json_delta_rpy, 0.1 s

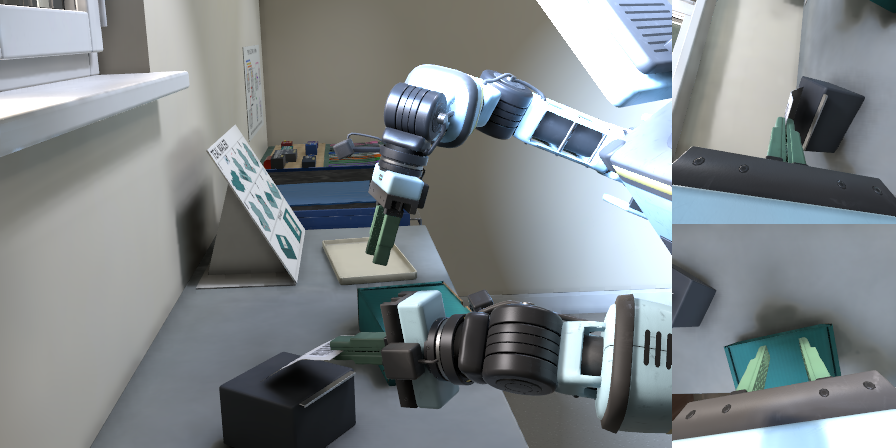R 637 21 971, 29 2 -96, 6 -100 0, 42. L 717 314 946, 76 -63 -18, -15 10 -98, 0. Base. Camera 788 1132 1282, -8 -97 -23, -99 9 -4

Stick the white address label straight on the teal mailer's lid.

{"left": {"position": {"x": -13.2, "y": -15.2, "z": 15.1}, "rotation": {"roll": -3.8, "pitch": 0.6, "yaw": 0.3}}}
